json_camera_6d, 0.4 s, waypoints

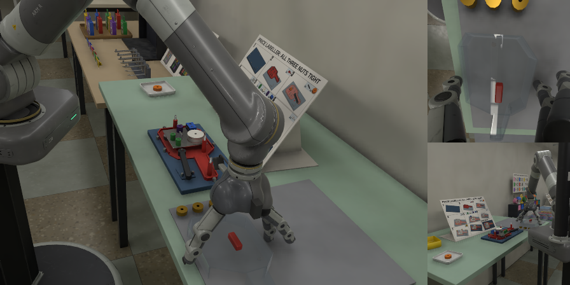R 37 202 760, -9 86 51, 91 -13 39, 152, tips 0 -91 176, 30 117 162, 0 86 179, -30 117 163. Base. Camera 1450, 9 -86 -51
{"arm": {"position": [0.037, 0.202, 0.760], "rotation": [-0.402, -0.498, 0.769, 0.911, -0.133, 0.390], "gripper": 0.152, "thumb": [0.000, -0.091, 0.176], "index": [0.030, 0.117, 0.162], "middle": [0.000, 0.086, 0.179], "ring": [-0.030, 0.117, 0.163]}, "base": [0.000, 0.000, 0.000]}

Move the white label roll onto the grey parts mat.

{"arm": {"position": [0.039, 0.194, 0.755], "rotation": [-0.401, -0.498, 0.769, 0.911, -0.132, 0.390], "gripper": 0.142, "thumb": [0.000, -0.080, 0.176], "index": [0.030, 0.124, 0.157], "middle": [0.000, 0.078, 0.178], "ring": [-0.030, 0.125, 0.157]}, "base": [0.000, 0.000, 0.000]}
